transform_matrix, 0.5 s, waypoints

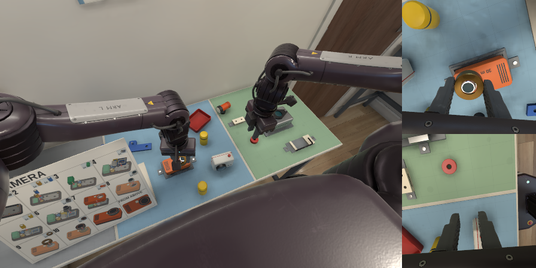R 362 -362 166, 0 0 -100, -99 13 0, 25. L 405 -90 101, -1 0 -100, 46 89 0, 40. Base. Camera 119 -35 717, 49 -23 -84, -43 -90 0
right matrix: -0.132 -0.991 -0.002 0.362 -0.991 0.132 -0.002 -0.362 0.003 0.002 -1.000 0.166; gripper: 0.025
left matrix: -0.887 0.461 -0.006 0.405 0.461 0.887 0.002 -0.090 0.006 -0.001 -1.000 0.101; gripper: 0.040
base: 0.000 0.000 0.000

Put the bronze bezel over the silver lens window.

right matrix: -0.132 -0.991 -0.002 0.362 -0.991 0.132 -0.004 -0.361 0.004 0.002 -1.000 0.166
left matrix: -0.885 0.466 0.002 0.432 0.466 0.885 0.001 -0.104 -0.001 0.002 -1.000 0.077; gripper: 0.030
